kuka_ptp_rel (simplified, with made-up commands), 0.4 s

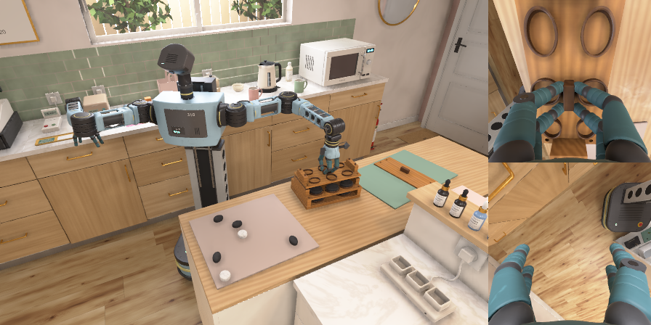R joints 98 26 84 116 83 89 -52, 78 -590 182, 0 0 -100, 0 100 0, 112, tips 19 -66 131, 19 66 131, -19 66 131, -19 -66 131. L joints 87 130 -91 92 -88 88 -11, 138 670 141, -2 -1 -100, 90 44 -2, 9, tips 19 12 130, 19 -14 130, -19 -14 130, -19 12 130. Torso joints 682. Base. Camera 1306 502 916, -83 -16 -54, -17 99 -4

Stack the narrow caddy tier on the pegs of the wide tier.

L: PTP_REL {A1 0.07, A2 -0.19, A3 -1.73, A4 -0.14, A5 -0.08, A6 -1.57, A7 -0.51}
L: GRIP(0.0)
